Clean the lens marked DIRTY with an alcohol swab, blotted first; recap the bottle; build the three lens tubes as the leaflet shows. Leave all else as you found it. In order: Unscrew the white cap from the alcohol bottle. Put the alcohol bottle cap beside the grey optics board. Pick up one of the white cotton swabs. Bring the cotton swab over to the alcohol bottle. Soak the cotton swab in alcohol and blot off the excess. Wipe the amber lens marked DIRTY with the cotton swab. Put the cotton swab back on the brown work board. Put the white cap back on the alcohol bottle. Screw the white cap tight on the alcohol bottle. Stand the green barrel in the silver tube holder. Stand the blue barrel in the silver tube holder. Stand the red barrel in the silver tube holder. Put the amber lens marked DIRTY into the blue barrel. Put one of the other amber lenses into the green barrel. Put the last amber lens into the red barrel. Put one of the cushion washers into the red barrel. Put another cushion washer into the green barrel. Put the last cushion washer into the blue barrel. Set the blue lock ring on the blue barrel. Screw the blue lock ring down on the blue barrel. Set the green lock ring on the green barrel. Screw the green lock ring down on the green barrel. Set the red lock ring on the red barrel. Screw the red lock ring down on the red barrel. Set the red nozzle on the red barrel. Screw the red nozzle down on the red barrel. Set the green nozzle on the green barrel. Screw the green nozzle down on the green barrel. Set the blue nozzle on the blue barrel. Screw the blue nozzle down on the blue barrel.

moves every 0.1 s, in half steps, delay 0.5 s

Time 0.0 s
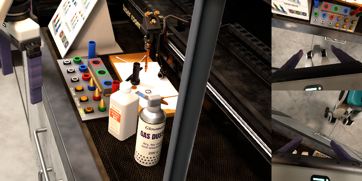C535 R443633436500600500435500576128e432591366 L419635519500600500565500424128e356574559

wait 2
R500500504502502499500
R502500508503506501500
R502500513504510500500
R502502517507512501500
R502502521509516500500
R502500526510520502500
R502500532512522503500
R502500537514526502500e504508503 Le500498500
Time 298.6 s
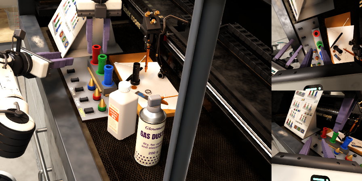C535 R454665525553532578582500443042e444638402 L480654520500600500595500531036e425591571

L505506469499412498500
L503508470500414500500
L503510470500414500500
L505512469500412500500
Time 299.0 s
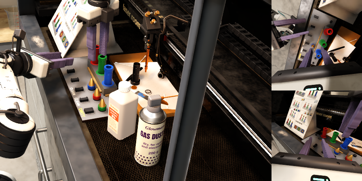C535 R454665525553532578582500443042e444638402 L481655513500600501556500583039e429589567

L505514469500412500500
L504518471500414500500e514490480
L503520474500416500500
L502522477500420500500
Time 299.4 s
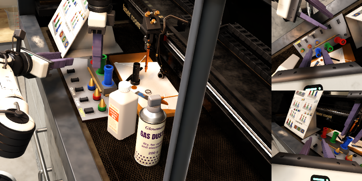C535 R454665525553532578582500443042e444638402 L481656506500600500493500600039e432587563

L502522481500438500500
L501518488499456498500
L500516496499476498500
L499516498
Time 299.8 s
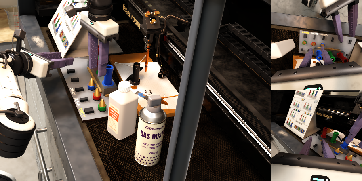C535 R454665525553532578582500443042e444638402 L482660499500600500434500575039e436586558

L501512497
hold
L500502500500500500500
hold
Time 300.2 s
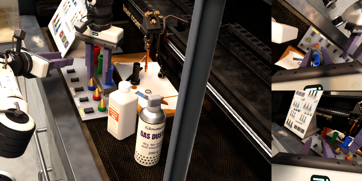C535 R454665525553532578582500443042e444638402 L482664495500600500408500539039e439586555

hold
hold
L501516502
L501532502
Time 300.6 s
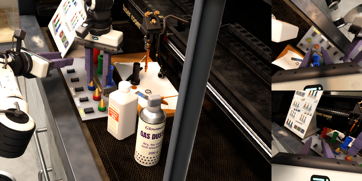C535 R454665525553532578583500444042e444638402 L482667494500600500405500532039e439587555

L500542500
L500542500
L500536500
L500528500
L500518500
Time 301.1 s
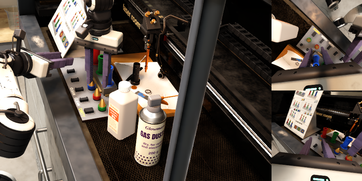C535 R454665525553532578583500444042e444638402 L482668495500600500405500532039e439587555

L500510500
L500504500
hold
L500500500500500500476
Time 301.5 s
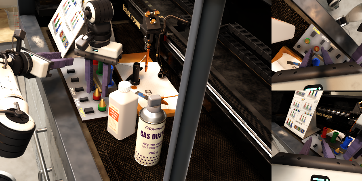C535 R454665525553533578582500443042e444638402 L482677495500600500405500532039e441591555

hold
hold
hold
hold
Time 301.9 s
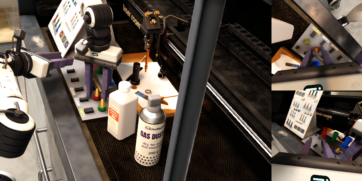C535 R454665525553532578583500444042e444638402 L482680495500600500405500532039e441592554

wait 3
L500488500
L496474500
L478454506500494500500e482470513
L461436515500486500500
L448426534499478503500
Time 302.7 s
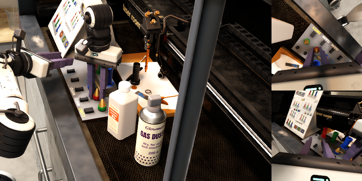C535 R454665525553532578583500444042e444638402 L482680495500600500405500532024e441592554

L447426555499472503500
L455436576501466502500
L463448592501460502500
L477462603501458502500
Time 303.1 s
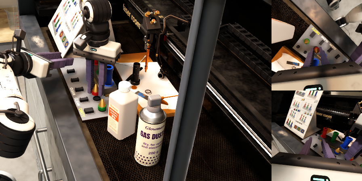C535 R455665525553533578583500444042e444638402 L480674495501600500405501530024e439589556

R503500501 L493474608501456502500
R517500503 L515488604502456504500
R535500507 L533498595501460502500e476508514
R559502516 L543504566503470501500
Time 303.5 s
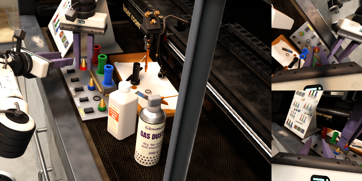C535 R454665525553532578583500444042e444638402 L470659507501600500401501510024e426584568

R575504526 L542506535502484499500
R569508533 L531506514502494499500
R556512537 L518504505
R542514540 L507500501
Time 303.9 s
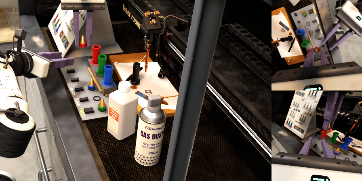C535 R456665525553532578583500444042e445638402 L469652529500600499402500478024e412588579

R531514541
R521514534
R515512526
R511508517
